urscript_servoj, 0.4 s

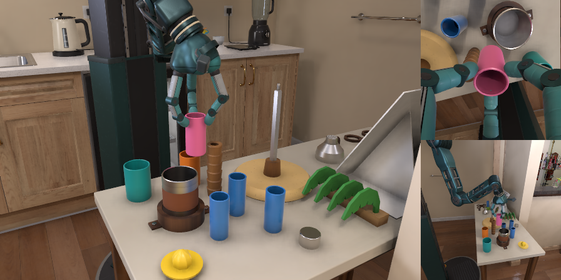R joints 49 8 116 38 -104 127, 356 -220 989, 1 -1 -100, -94 -34 0, 36, tips 0 -26 152, 23 13 152, -23 13 152. Torso joints 801. Base. Camera 795 -721 1202, -58 73 -37, 78 63 0
servoj([0.8631, 0.1429, 2.0211, 0.6682, -1.8079, 2.2097])
rq_move(192)
set_thumb([0.000, -0.026, 0.152])
set_index([0.023, 0.013, 0.152])
set_middle([-0.023, 0.013, 0.152])
set_torso([0.801])
set_base([0.000, 0.000, 0.0000])

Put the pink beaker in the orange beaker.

servoj([0.9538, -0.0652, 2.1744, 0.7526, -1.9287, 1.9967])
rq_move(217)
set_thumb([0.000, -0.014, 0.147])
set_index([0.009, 0.004, 0.145])
set_middle([-0.008, 0.005, 0.145])
set_base([0.000, 0.000, -0.0005])
